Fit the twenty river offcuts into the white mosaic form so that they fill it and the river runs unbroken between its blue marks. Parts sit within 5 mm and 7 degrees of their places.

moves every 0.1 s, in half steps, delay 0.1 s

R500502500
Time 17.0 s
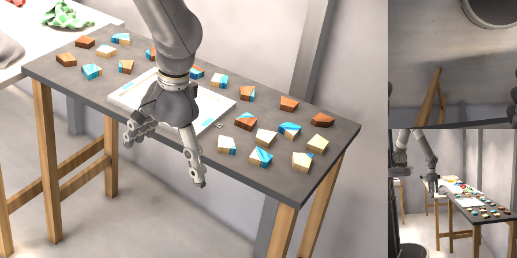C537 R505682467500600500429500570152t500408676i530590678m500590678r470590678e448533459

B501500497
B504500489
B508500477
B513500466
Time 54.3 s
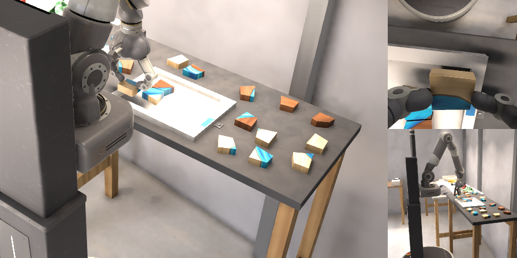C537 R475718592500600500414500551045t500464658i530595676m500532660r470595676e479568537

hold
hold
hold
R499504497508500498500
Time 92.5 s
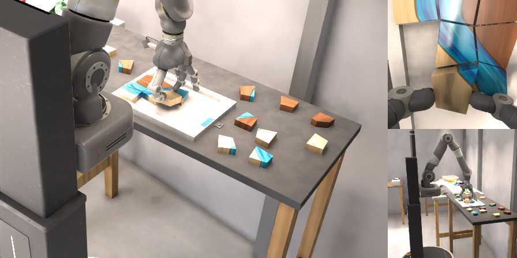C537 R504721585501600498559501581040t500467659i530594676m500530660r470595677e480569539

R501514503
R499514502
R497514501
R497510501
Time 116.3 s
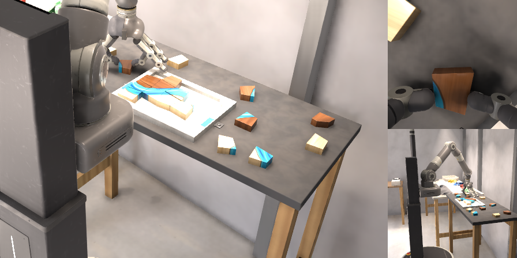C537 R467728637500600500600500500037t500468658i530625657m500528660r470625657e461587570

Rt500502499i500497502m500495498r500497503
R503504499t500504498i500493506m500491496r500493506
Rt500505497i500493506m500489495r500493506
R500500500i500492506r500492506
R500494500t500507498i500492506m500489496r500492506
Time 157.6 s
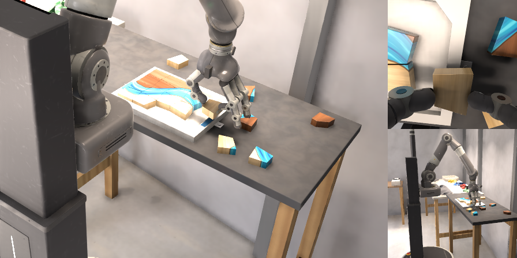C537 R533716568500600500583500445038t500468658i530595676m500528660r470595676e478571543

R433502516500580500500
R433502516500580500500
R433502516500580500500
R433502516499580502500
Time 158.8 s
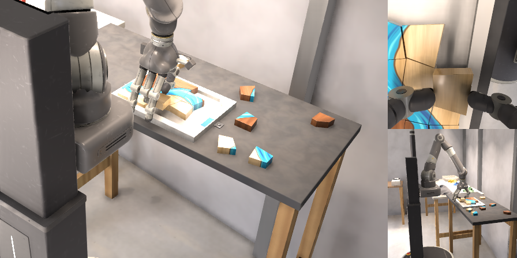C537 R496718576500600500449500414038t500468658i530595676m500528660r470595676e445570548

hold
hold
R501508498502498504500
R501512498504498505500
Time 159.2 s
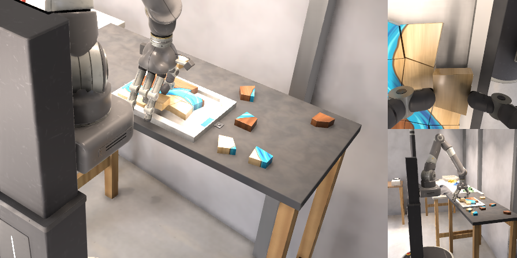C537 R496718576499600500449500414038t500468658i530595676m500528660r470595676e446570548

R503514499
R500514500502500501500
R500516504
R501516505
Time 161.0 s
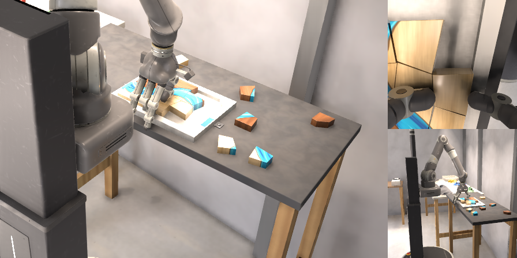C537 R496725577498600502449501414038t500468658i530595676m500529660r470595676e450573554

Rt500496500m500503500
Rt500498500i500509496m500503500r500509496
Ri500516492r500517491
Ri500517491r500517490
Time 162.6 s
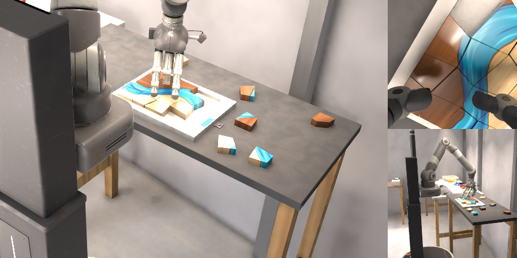C537 R503718609498600499502499400047t500464658i530625657m500534660r470624657e450579562

R521502617503442499500
R523502618503442499500
R522504615503444499500
R522508604504450498500
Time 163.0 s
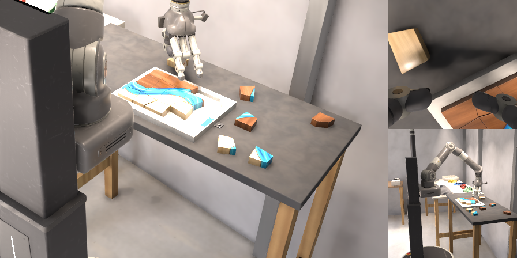C537 R507718635499600498545499411047t500464658i530625657m500534660r470624657e456590573

R518512587504458498500
R511512555503472499500
R505512526503486499500
R501508510
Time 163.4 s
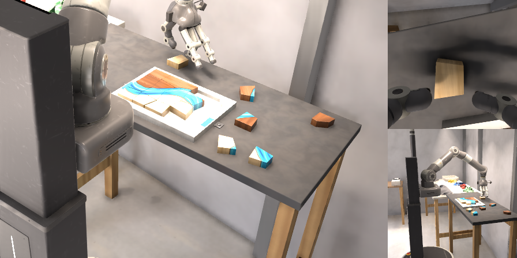C537 R511720652500600499569499427047t500464658i530625657m500534660r470624657e462602582

R501506503
hold
R500502500
hold
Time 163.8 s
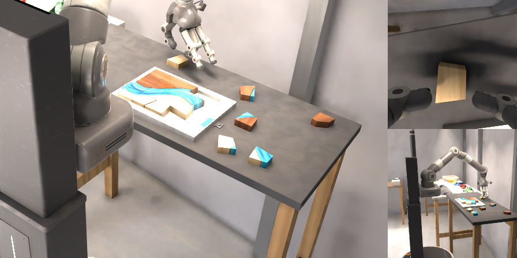C537 R511721652501600500569499427047t500464658i530625657m500534660r470624657e462602582

hold
R498510499
R498520499501498503500
R498526499
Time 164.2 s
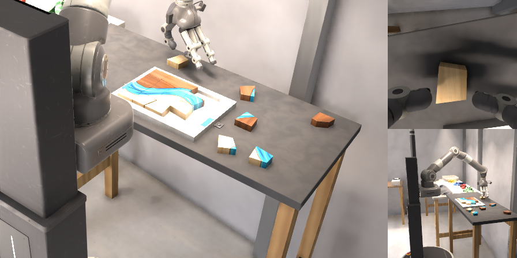C537 R510722652500600500569500428047t500464658i530625657m500534660r470624657e463603582

R502526501t500499501
R500524500t500501500i500498501m500497499r500499501
R500520500t500502500i500500501m500498500r500501500
R501514498t500501499m500498499r500500501
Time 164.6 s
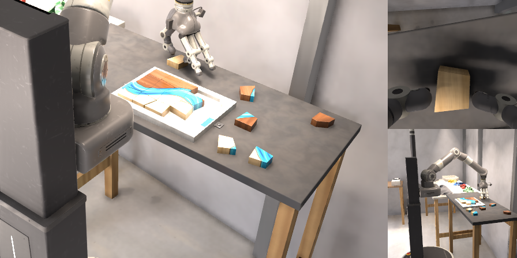C537 R510727652499600500569500428046t500464658i530623658m500533660r470624657e464605584

Rt500503498i500497503m500496498r500495504
R500504500t500506500i500501500m500495500r500499500
Rt500507500r500502498
R500502500m500496501
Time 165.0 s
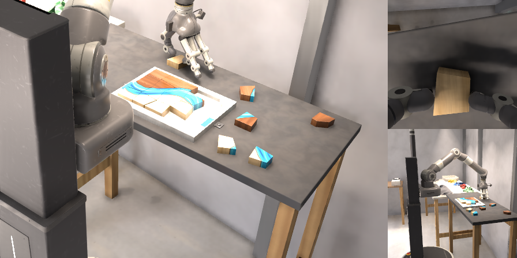C537 R510728652499600500569501428038t500468657i530623658m500529659r470622659e464605584

Rt500499500m500499500r500502499
Rt500501499i500498501m500495498r500498502
Rt500504498i500494505m500492497r500493506
Rt500506497i500493506m500490496r500493506
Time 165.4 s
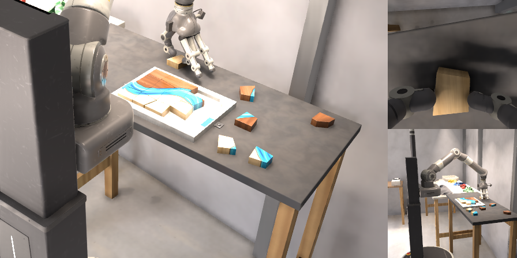C537 R510728652500600500569500428036t500468658i530623658m500528660r470624658e464605584

Ri500492506r500492506
R500498500t500507497i500492506m500489496r500492506
R500492500i500492506r500492506
R500482500i500492505r500492505
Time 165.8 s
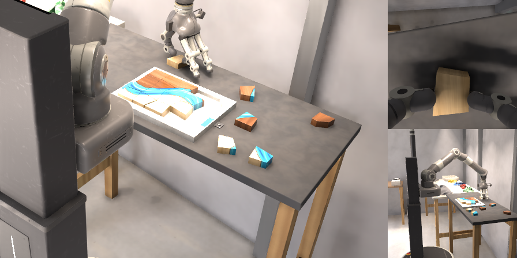C537 R510727652499600500569501428036t500469658i530614666m500528660r470614665e464605584

R499470495500504500500i500492505r500492505
R498462476500512500500i500492505r500492505
R499462451500522500500i500492505r500492505
R500466421500538500500i500492504r500492505
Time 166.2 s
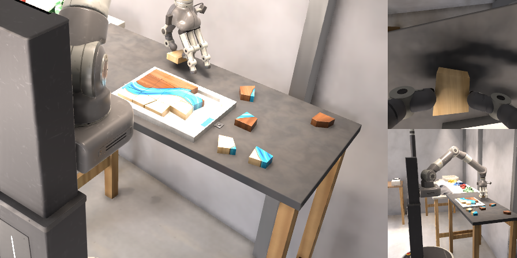C537 R510719647500600501562501422036t500469658i530603673m500528660r470604672e461597579

R498476397499550502500
R496488384497556501500
R497498380497558501500i500497501r500499500
R496502377498558499500
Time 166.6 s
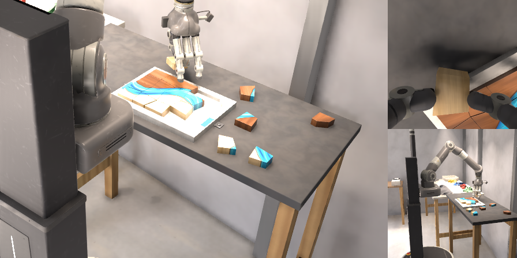C537 R510716622499600501526501403036t500469658i530597675m500528660r470598676e456585568

R497502375498560499500
R496502377497560501500r500498501
R498504378497558501500
R498504378497558501500
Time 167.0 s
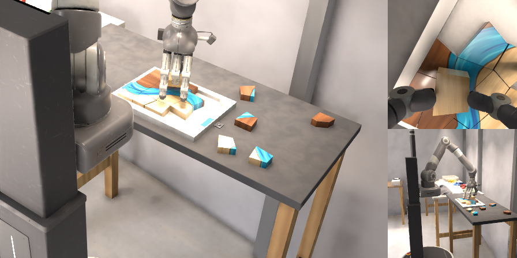C537 R509716598500600501486501401036t500469658i530595676m500528660r470597676e452577560

R497504380497558501500
R499508392498552499500
R499512411498542499500
R499512443497528501500
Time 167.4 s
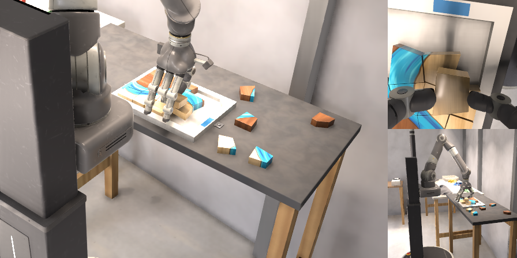C537 R508716573500600501447501415036t500469658i530595676m500528660r470596676e452571550

R500510472497514501500
R502508489
R500506496
R500504500
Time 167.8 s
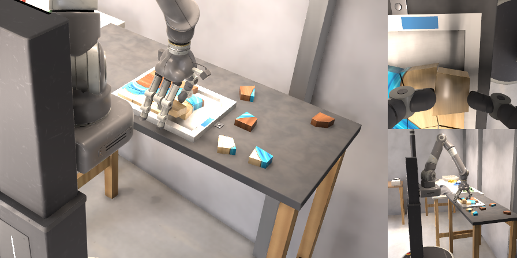C537 R508718567500600500439500421036t500469658i530595676m500528660r470596676e452570549

R502504501500500500500
hold
hold
R500506500498500499500
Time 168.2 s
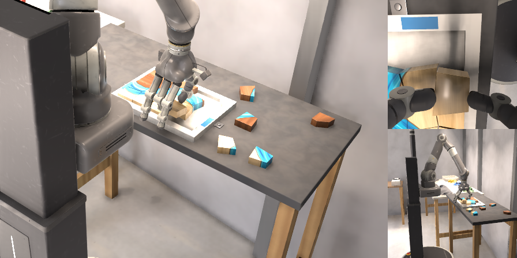C537 R508718567500600500439500421036t500469658i530595676m500528660r470596676e452570549

R500510500498498496500
R500514500498498496500
R500516500498500499500
R499516506
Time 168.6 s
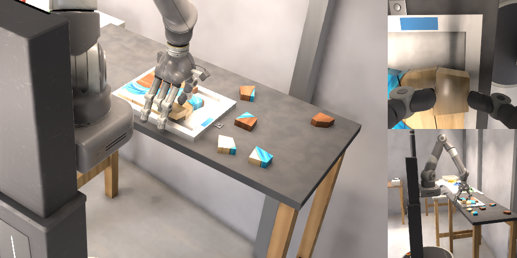C537 R508720567502600499439500421036t500469658i530595676m500528660r470596676e452571551

R497514510
R499514506
R499514502
R500514500
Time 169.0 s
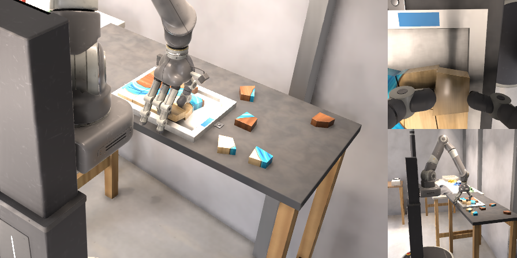C537 R508723569502600498439500421036t500469658i530595676m500528660r470596676e452573554

R498512499
R498510499
R498508499
hold
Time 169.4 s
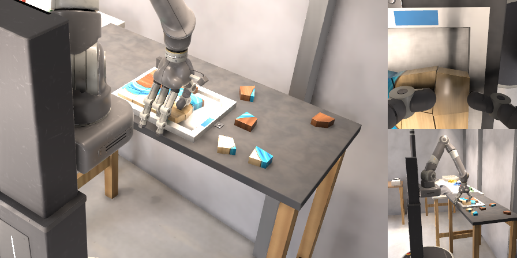C537 R508725569502600498439500421036t500469658i530595676m500528660r470596676e453574556

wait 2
Rt500503499m500494498
Rt500499500m500499500
Rt500498500m500502500
Rt500497500m500503500
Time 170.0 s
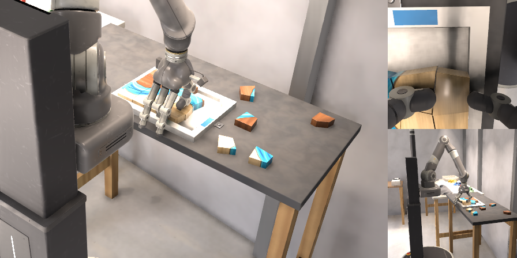C537 R508725569502600499439500421036t500468658i530595676m500528660r470596676e453575556

Rt500498500i500504498r500504498
Rt500499500i500515492r500516491
Ri500520488r500517490
Ri500519488r500516490
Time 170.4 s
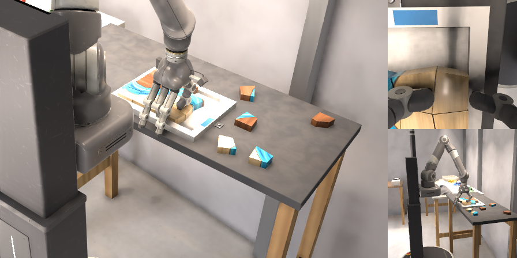C537 R508725569502600499439500421041t500466658i530600674m500531660r470601674e453575556

R501500498i500515489r500514490
R501494498r500511491
R503486499t500497500i500506495m500504500r500508493
R506480497500498500500i500504497
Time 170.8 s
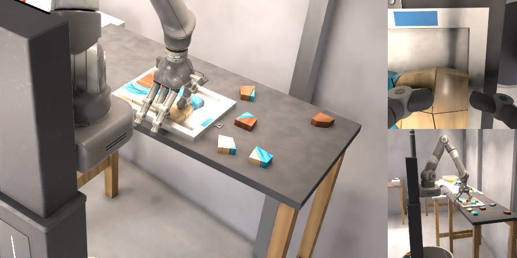C537 R508724568502600499439500421041t500466658i530621660m500531660r470620661e453574555

R520478486500492500500t500498500m500503500
R540480472502484501500
R557486459502480501500
R567492454499476502500
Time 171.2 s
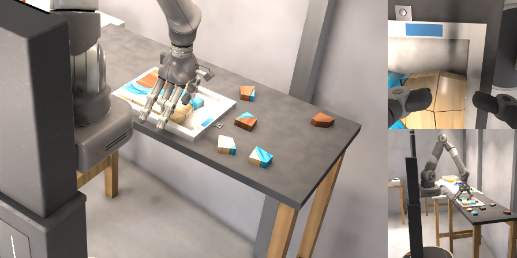C537 R512719565502600499444500417047t500464658i530625657m500534660r470624657e455571551

R571498451499474502500
R574502449500474500500
R573504448500474500500
R573504448500474500500
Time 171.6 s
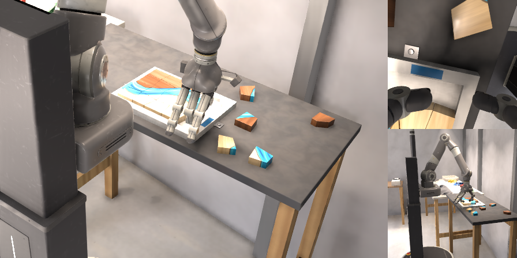C537 R528718555501600500461500408047t500464658i530625657m500534660r470624657e468571548

R568506452500476500500
R560508457500480500500
R544512468500484500500
R525514482
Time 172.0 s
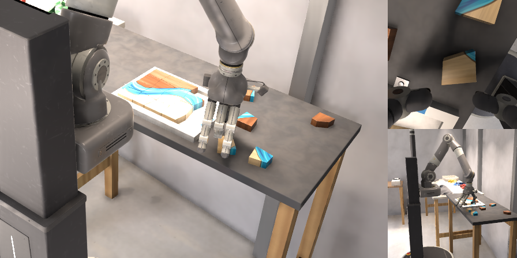C537 R543718544500600500479500402047t500464658i530625657m500534660r470624657e481573546

R511510493500496500500
R504506498
hold
hold
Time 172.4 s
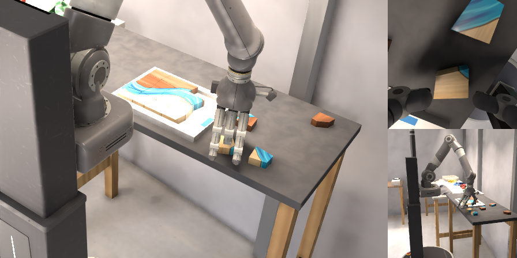C537 R546720541499600500484500401047t500464658i530625657m500534660r470624657e485575546

hold
hold
R499512502501502498500
R496522502
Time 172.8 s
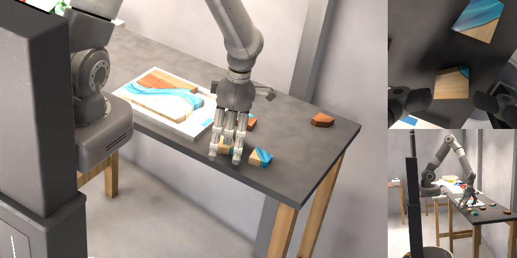C537 R546721542500600500483500401047t500464658i530625657m500534660r470624657e486575546

R497528501
R500528500
R500524500
R500520500
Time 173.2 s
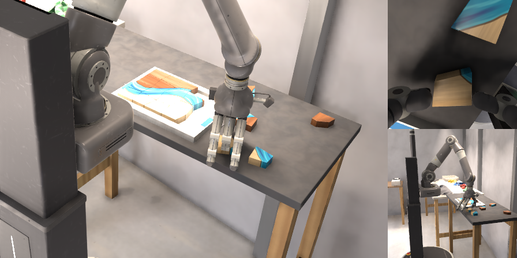C537 R546726542500600500483500401047t500464658i530625657m500534660r470624657e489578548

R498514499
R500508500t500503500m500496500
Rt500504500
Rm500495500
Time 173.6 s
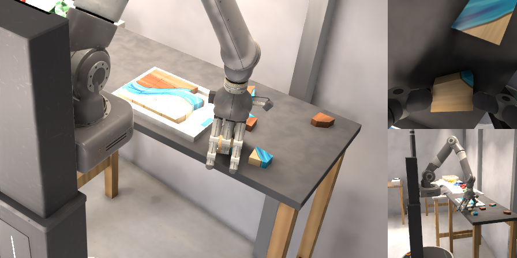C537 R546728542500600500483500402044t500465658i530625657m500533661r470624657e490578549

Rt500499500m500498499
Rt500501499i500496503m500494497r500496503
Rt500504498i500493506m500490496r500493506
Rt500505498i500493506r500492506
R500500500i500492506r500492506
R500494500t500506497i500492506r500492506
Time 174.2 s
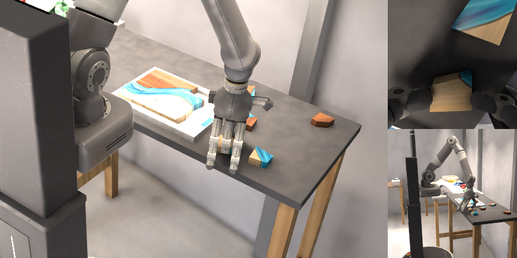C537 R546728542500600500483500401043t500465658i530619662m500531660r470618662e490578549

R498482499i500492506r500492505
R496470502500496500500i500492505r500492505
R487464511500484500500i500492505r500492505
R472462520500468500500i500492505r500492505
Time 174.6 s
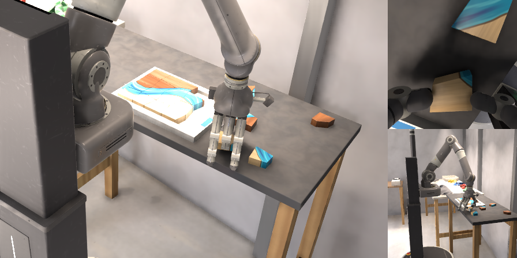C537 R545724542500600501484501401043t500465658i530610669m500531660r470608669e487576547

R454468535500446500500i500492504r500492505
R440478546500428500500r500492504
R433492551497420501500
R433500554499420502500i500495502
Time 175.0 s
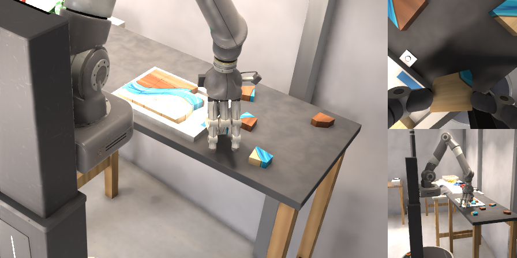C537 R536716549501600501523501403043t500465658i530600674m500531660r470599674e477569540

R438506549500426500500r500497501
R449510539500438500500
R465512524501460503500
R482510515502480501500
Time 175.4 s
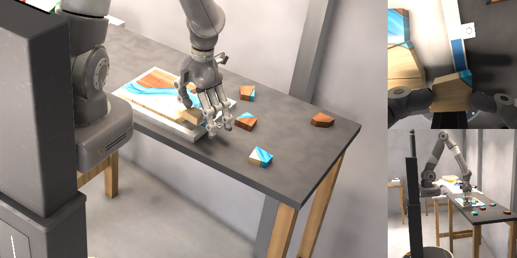C537 R521717560501600500574499433043t500465658i530595676m500531660r470595676e472567538

R494508506502492501500
hold
R500504500
hold
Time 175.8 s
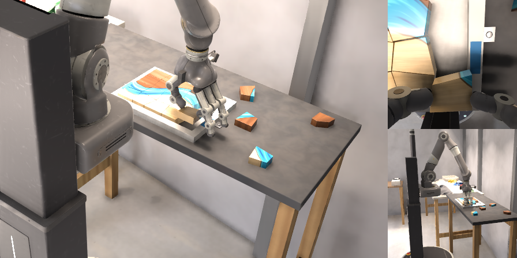C537 R520718562500600501578500437043t500465658i530595676m500531660r470594676e472567538

hold
hold
R502506497502502497500
R503508495503504495500
R500512496
